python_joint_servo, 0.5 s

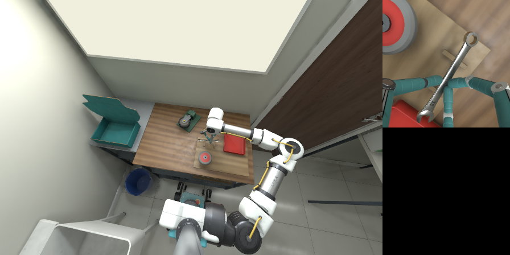R joints 105 30 -99 114 101 -85 72, 515 -35 80, -6 -2 -100, 98 17 -6, 8, tips 0 -13 198, 5 7 197, -5 7 197. Torso joints 302. Camera 107 9 969, 47 11 -87, 23 -97 0
arm.servo_j([1.839, 0.519, -1.719, 1.983, 1.758, -1.483, 1.264])
arm.gripper.move(0.008)
arm.move_thumb(0.000, -0.013, 0.198)
arm.move_index(0.005, 0.007, 0.197)
arm.move_middle(-0.005, 0.007, 0.197)
torso.move(0.302)

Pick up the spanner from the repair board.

arm.servo_j([1.772, 0.546, -1.773, 2.005, 1.670, -1.423, 1.384])
arm.gripper.move(0.000)
arm.move_thumb(0.000, -0.005, 0.196)
arm.move_index(0.002, 0.001, 0.195)
arm.move_middle(-0.002, 0.001, 0.195)
